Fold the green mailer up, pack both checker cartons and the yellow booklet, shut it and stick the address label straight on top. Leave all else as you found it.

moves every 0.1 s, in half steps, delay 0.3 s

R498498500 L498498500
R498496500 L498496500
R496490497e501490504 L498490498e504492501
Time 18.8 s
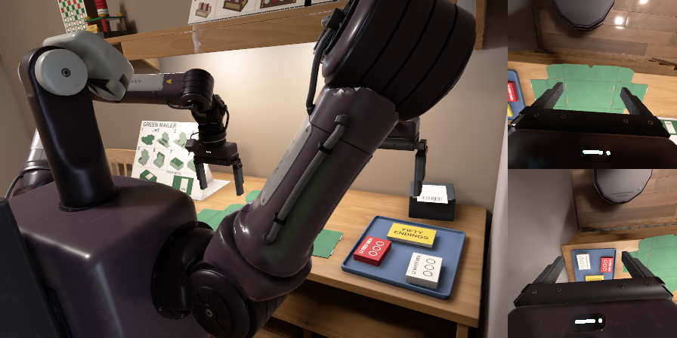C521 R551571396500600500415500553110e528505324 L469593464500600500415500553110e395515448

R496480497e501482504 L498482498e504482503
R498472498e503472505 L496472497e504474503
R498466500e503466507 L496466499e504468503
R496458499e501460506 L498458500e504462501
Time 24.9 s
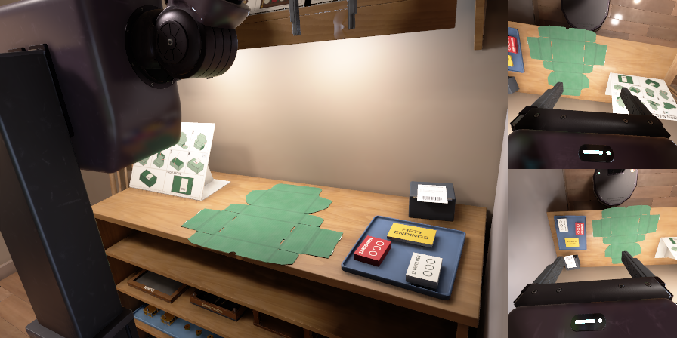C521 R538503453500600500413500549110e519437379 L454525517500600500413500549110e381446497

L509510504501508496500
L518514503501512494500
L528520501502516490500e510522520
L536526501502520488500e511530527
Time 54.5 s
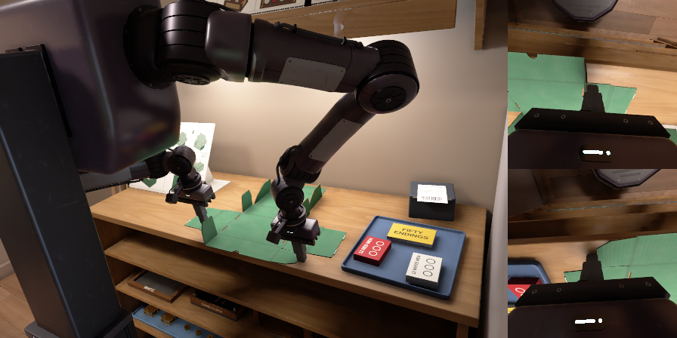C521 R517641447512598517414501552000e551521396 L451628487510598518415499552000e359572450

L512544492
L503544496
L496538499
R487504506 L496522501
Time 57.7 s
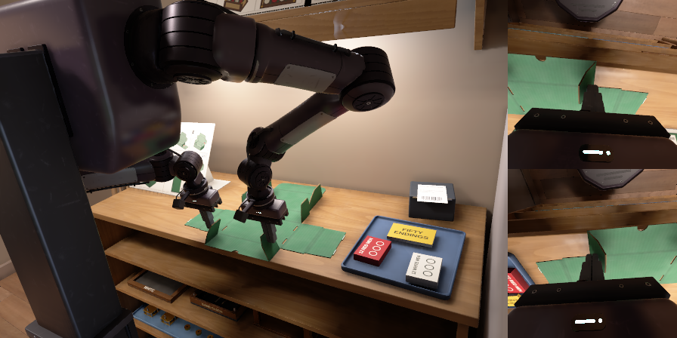C521 R500630457511598518414500551000e547524410 L452630486511598518415500552000e361572455

R459518468514494523500 L577488523525500484500
R461516482514494523500e504504444 L586506516528498483500
R467512492512496521500e499510449 L585518514523498484500
R480506496508496514500 L579536515516500489500
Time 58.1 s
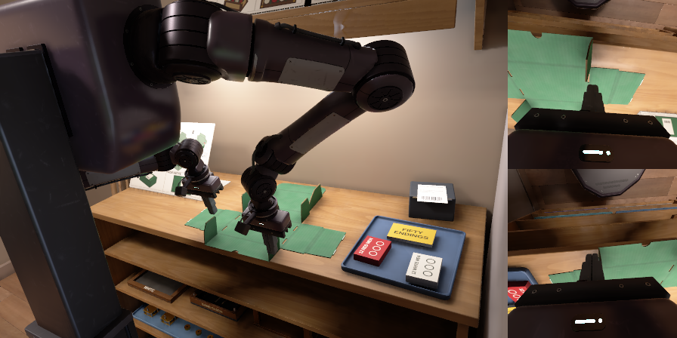C521 R497632446504598522414492550000e550521399 L458623495515596525415500552000e364572456

L572550516
R498500500502500500500 L561550513503500496500
L547542509
L526524505
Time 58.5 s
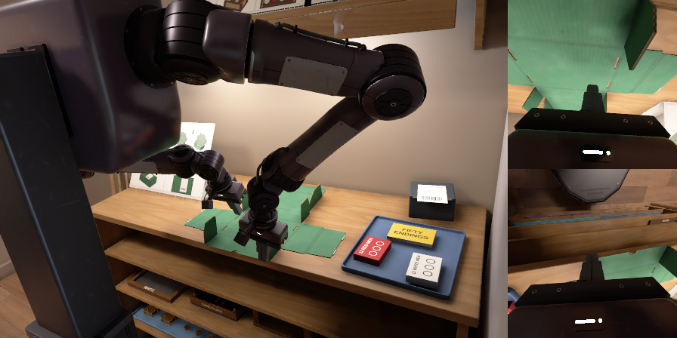C521 R492634444491595529414478546000e551523389 L477629498523589539414500552000e373565481

hold
hold
hold
hold
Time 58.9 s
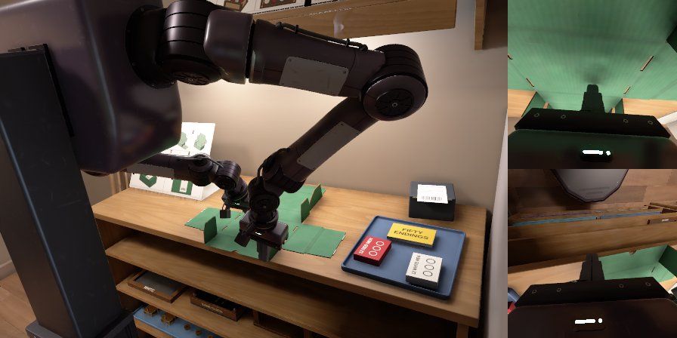C521 R492635444491595529414478546000e551523388 L486636500524588540414500551000e385565482

hold
L498500500
L498500500
R498500500 L498500500
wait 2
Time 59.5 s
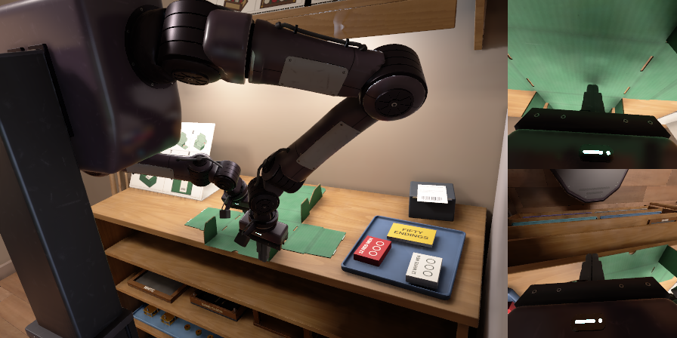C521 R492635444491595529414478546000e550523388 L486637500524588540414500551000e385565482

hold
L498498500500500500540
L498498500500500500540
L498500500500500500540
L498500500500500500540
L498498500500500500540
L496498499500500500540
L496498499500500500540
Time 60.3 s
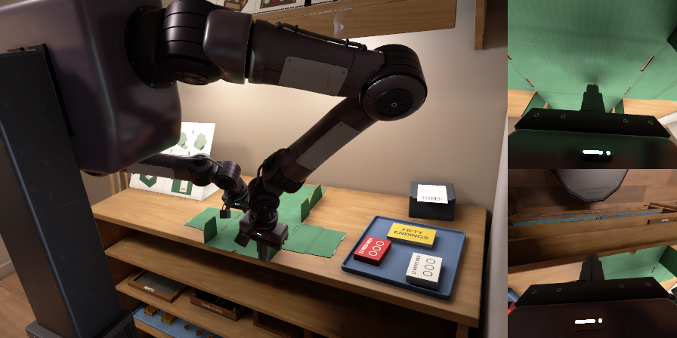C521 R492635444491595529414478546000e550523388 L486637500524588540414500551006e385565482

L498500500500500500531
hold
hold
R503498505 L498508500
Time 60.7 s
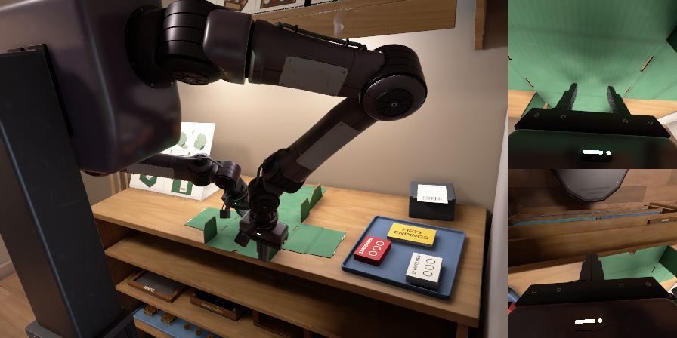C521 R492635444491595529414478546000e550523388 L486637500524589540414500552064e385565482

R511498516 L500528500
R516488523 L500532498
R514474525 L498518498
R515468527 L496518499500502500500
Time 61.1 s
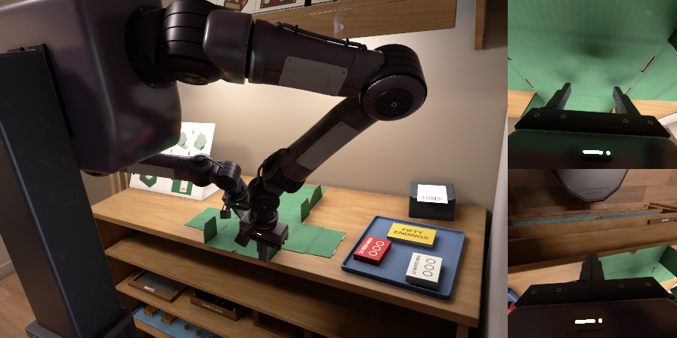C521 R493635444491595529414478546000e551523388 L486638500524589540414500551080e385565482

R522466535
R528468544
R531474553
R534482559e503488529
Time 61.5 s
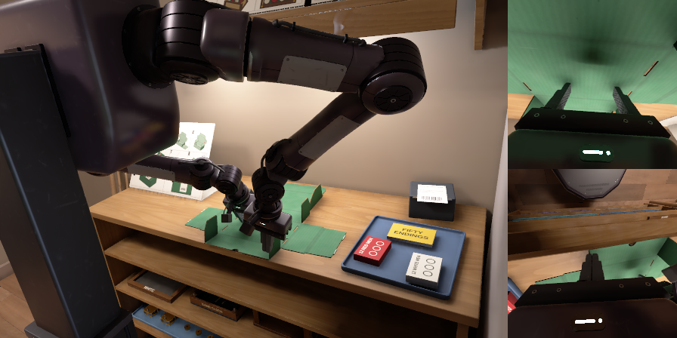C521 R495630449491595529414478546000e551520389 L486640501525588541414500551081e387565482

R535490562e500492535
R536502558e498498532
R534512549
R529520540
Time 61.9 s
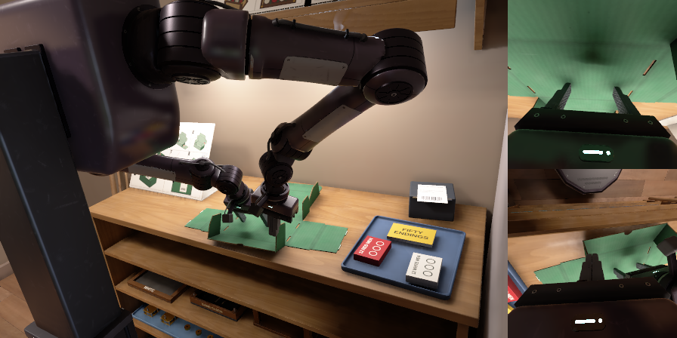C521 R501624458490595529414477546000e552517392 L487639501525587542414500551080e387565482

R526524533
R514520513
R492514476
R477506451
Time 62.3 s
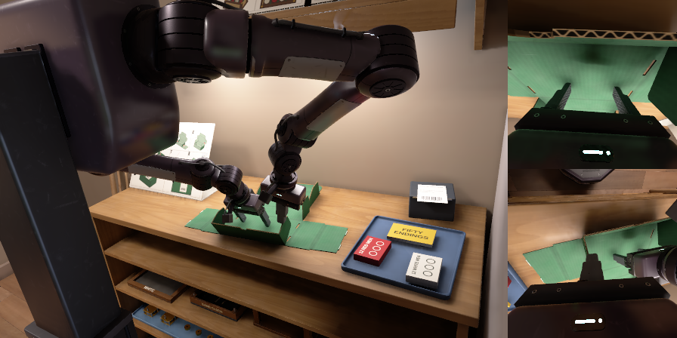C521 R507623470491595530414477546000e552516398 L487640501525587542414500551080e387565482

R467506439
R466506441
R468508445e502498478
R487496461
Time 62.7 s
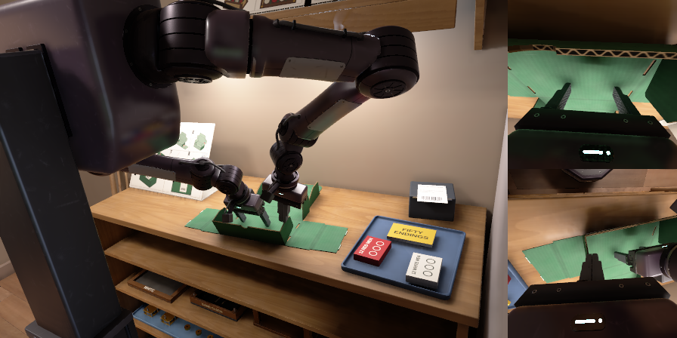C521 R507622468492595530414478546000e552516396 L487640501525588541414500551080e387565482

R516474481496502501500
R541468510493502503500
R561484546493502503500
R570498570493504507500
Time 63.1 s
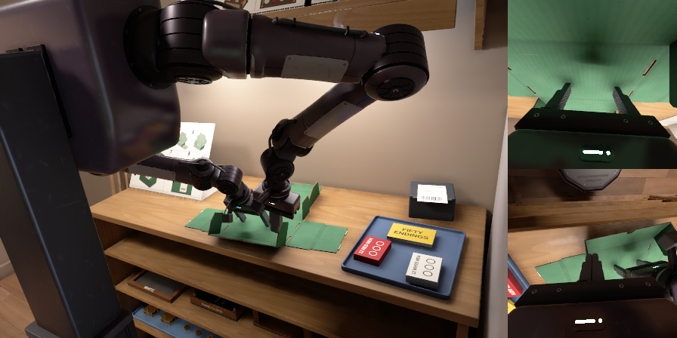C521 R502622457492595529414478546000e552515390 L487640501525588541414500551080e387565482

R566506582494502511500
R559512584497500516500e494502562
R553516585500498520500
R551518587504496523500
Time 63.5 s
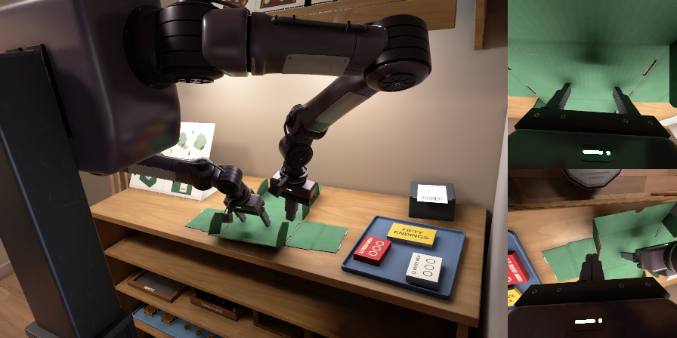C521 R515618465489596525416477549000e553513392 L487640501525588541414500551080e387565482

R549522587504496523500
R547520586504496523500
R540520577502498521500e454528595
R534522567503500515500e447526596
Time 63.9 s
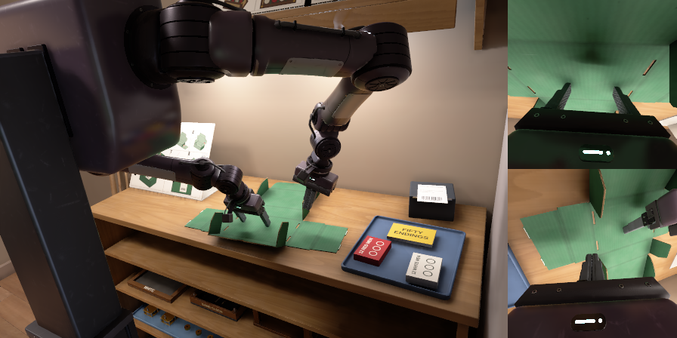C521 R528622485474593524420465548000e551515405 L487640501525588541414500551080e387565482

R522528557502500509500
R507532540502500502500
R501520518
hold
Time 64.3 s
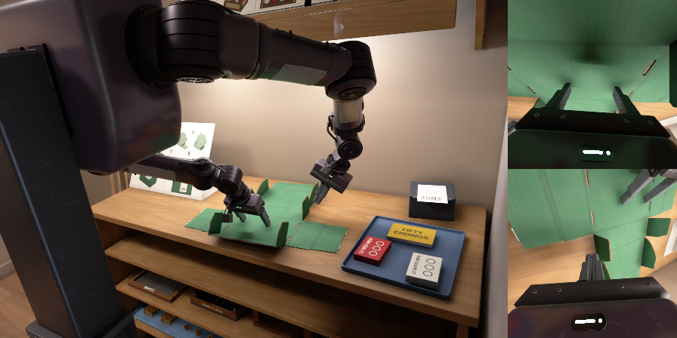C521 R537627502459587525425451546000e541521425 L487640501525588541414500551080e387565482

hold
hold
hold
R496500501500500500500
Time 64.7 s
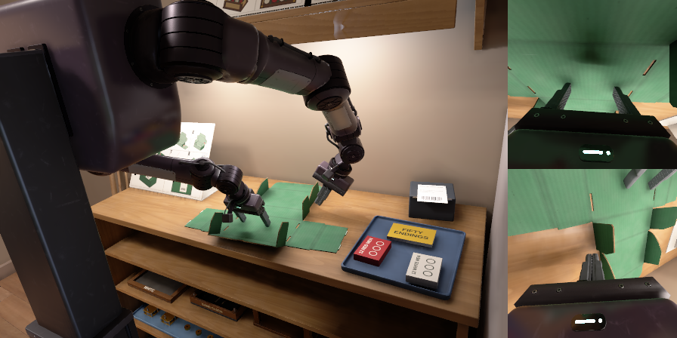C521 R538632508457587526426450545000e534526434 L487640501525588541414500551080e387565482

R489502514500496500500 L491522494497502504500
R483506525500492500500 L491526494499502506500
R478506530500492500500 L491528494
R478506528500492500500
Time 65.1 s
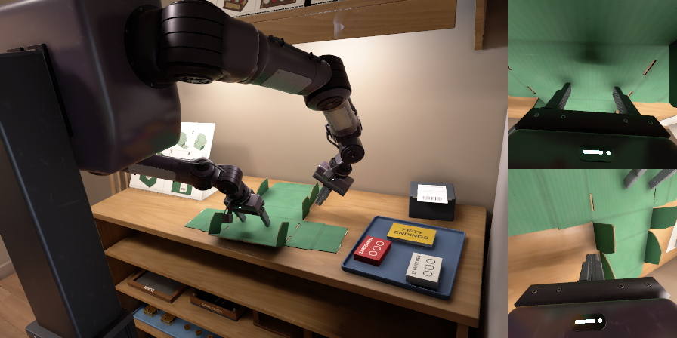C521 R538632508457587526426450545000e533527434 L487640501525588541414500551080e387565482

R486504510505496497500
R486498489509498496500e538490473
R490486478516494493500e571488438
R486480475521490488500e580496411
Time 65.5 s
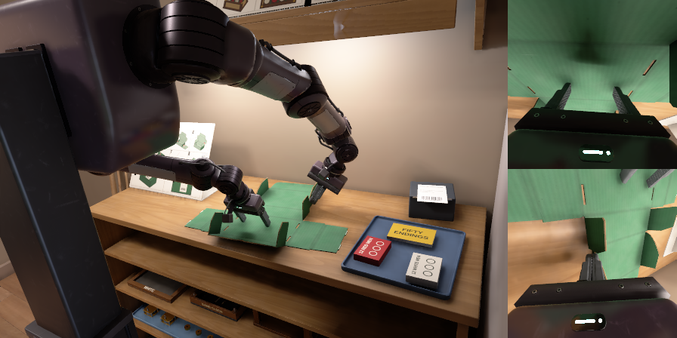C521 R534633514456587523423450540000e521532443 L487640501525588542414500551080e387565482

R487476473523490484500e570500399
R485478471525490484500
R484484468526490482500
R480488466526490482500
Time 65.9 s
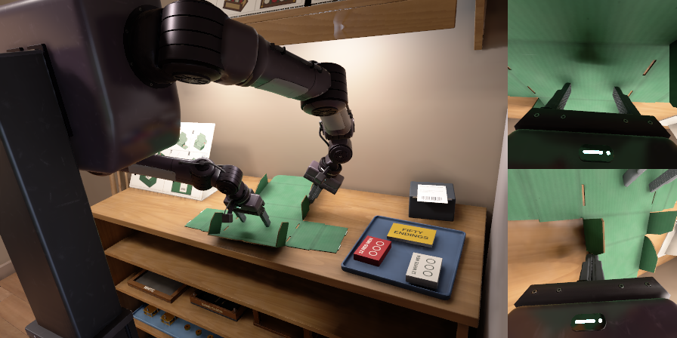C521 R532631512461586532419451531000e535530429 L487640501525588541414500551080e387565482

R478492465526492482500
R478496463524492482500
R478500463524490482500
R477506461522492480500
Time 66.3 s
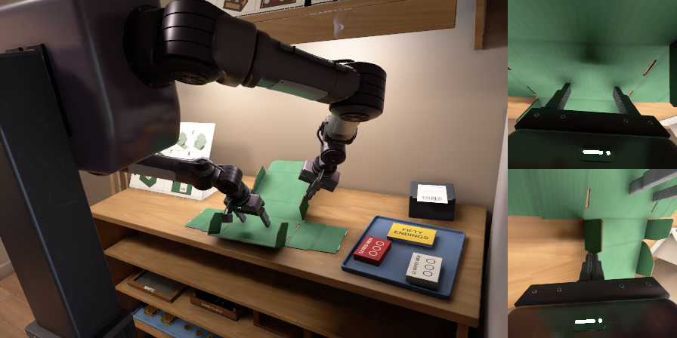C521 R530625508471582549410459516000e545529409 L487640501525588541415500552080e387565482

R477510461522494480500
R477514461522494480500
R479518461521494477500e497508471
R479522461521496477500
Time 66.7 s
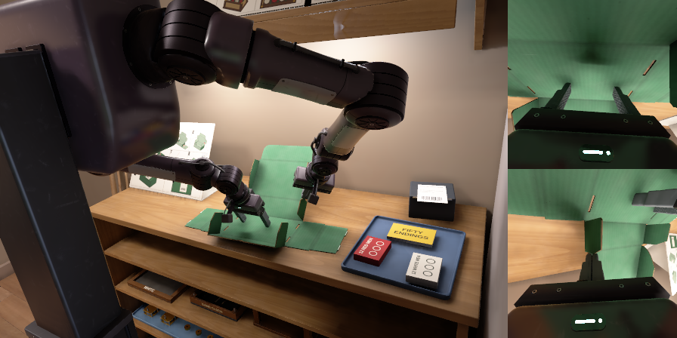C521 R527622502481574565404472504000e548529394 L487640501525588541415500552080e387565482

R482520468518496481500
R487520471513498484500 L493526497
R492518480506498491500 L489508492500496502500
L488482488502490500500
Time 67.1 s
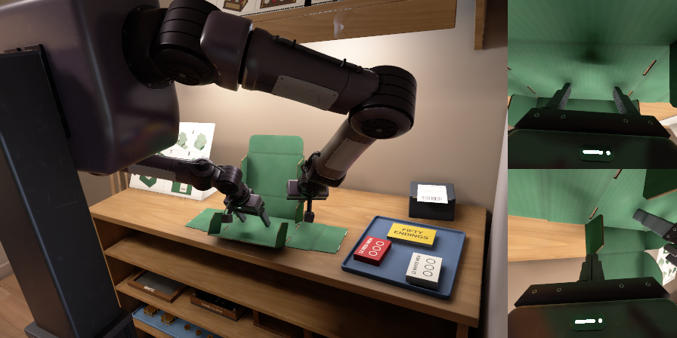C521 R523622496491561579401489497000e547530386 L487640501525588541415500552080e387565482

R495512493498500500500 L483450481504490499500
L482422478507492495500
R493514493496500499500 L468424476509496494500
L456432473514498492500
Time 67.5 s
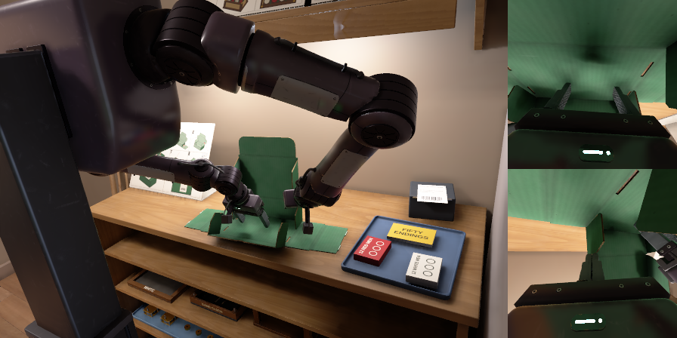C521 R522622493494555583400496495000e547532384 L486638499523587543413499549080e386565482

R495512495 L444456473516498493500
L434482473518500491500
L429496475518500491500
L430510485518500493500e542414571
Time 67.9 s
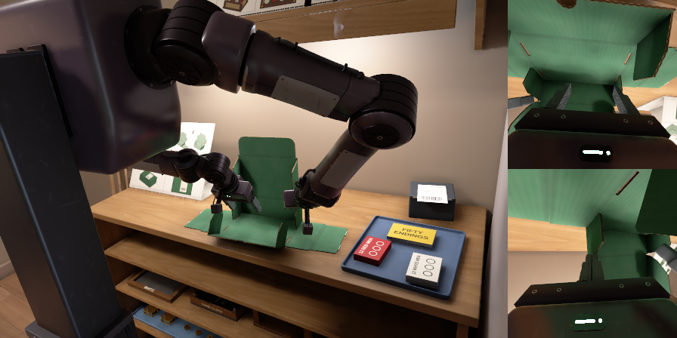C521 R522623493495555583400497496000e546532384 L480622494526583550411500546080e379561489

L434522494513500494500e549428552
L450532507509500496500e530462522
L469538513e507494503
L484524509e496502499
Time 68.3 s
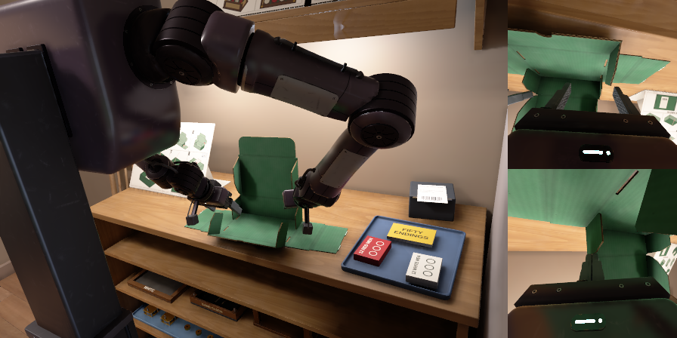C521 R522622493495555583400497496000e546532384 L465621489531573560411500546080e383544506

Le492502499
L498500500
hold
L498500500500500500460
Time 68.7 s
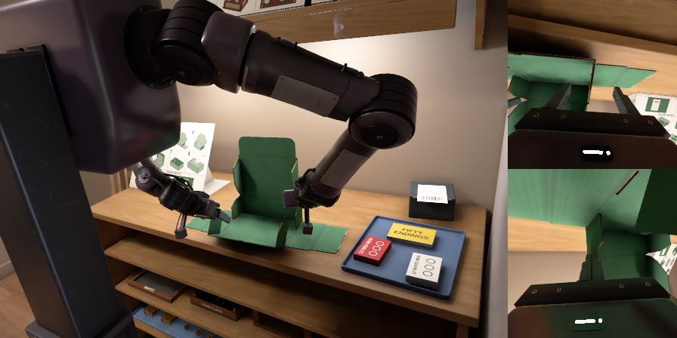C521 R522622493495555583400497496000e546532384 L458627491533570563411500546080e388539509

R493514493
R494516491 L500504502
L506518513
L512532525
L514538531
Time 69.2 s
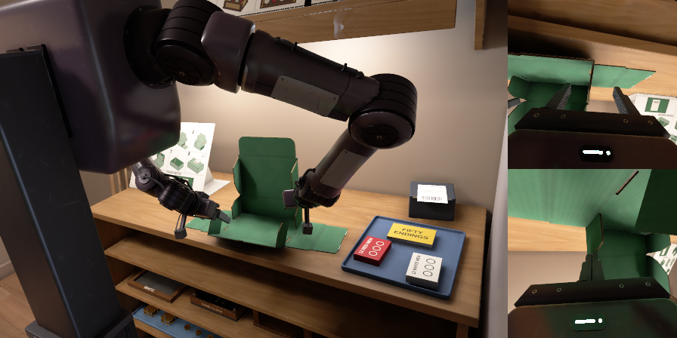C521 R522622493495555583400497496000e546532384 L458627491533570563411500546080e388539509

L514534531e494514491
L514520533e493508495
L516506534e488504498
R495514493 L516496534e486502499
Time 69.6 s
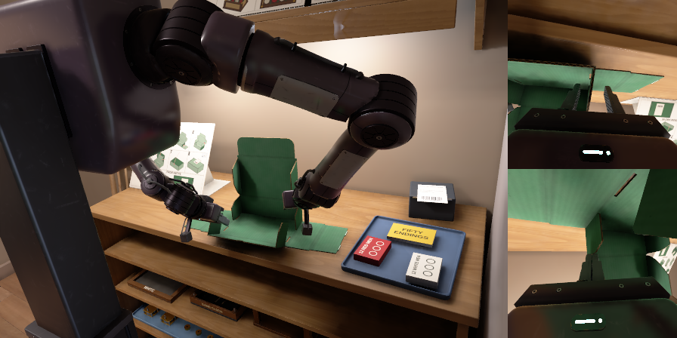C521 R522623493495555583400497496000e546533384 L460633495533570563411500546040e387542507

L517496540e488502500
L518500544e492502499
L518506546e498504498
L516512544e505506497
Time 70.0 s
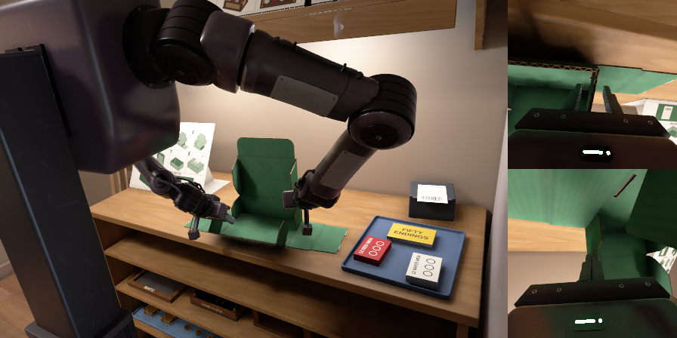C521 R521623492495555583400497496000e546533384 L464635502533571562411500546040e384543506

L515518537502500500500e511506496
L513522527
L511520516
L505514505
